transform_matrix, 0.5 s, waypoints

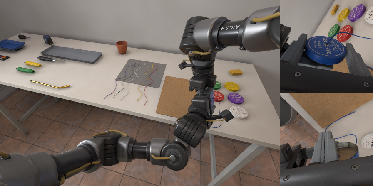R 586 -95 95, -10 -24 -97, 93 -37 -1, 0. L 587 -127 112, 92 -37 -14, -28 -36 -89, 69. Camera 130 23 515, 70 21 -69, 28 -96 0
right matrix: 0.359 0.927 -0.105 0.586 0.897 -0.374 -0.236 -0.095 -0.258 -0.009 -0.966 0.095; gripper: 0.000
left matrix: -0.281 -0.283 0.917 0.587 -0.855 -0.360 -0.373 -0.127 0.436 -0.889 -0.141 0.112; gripper: 0.069

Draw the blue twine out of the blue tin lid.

right matrix: 0.365 0.927 -0.082 0.590 0.907 -0.374 -0.194 -0.090 -0.211 -0.004 -0.978 0.100
left matrix: -0.281 -0.284 0.917 0.587 -0.855 -0.360 -0.373 -0.127 0.436 -0.889 -0.141 0.112; gripper: 0.060
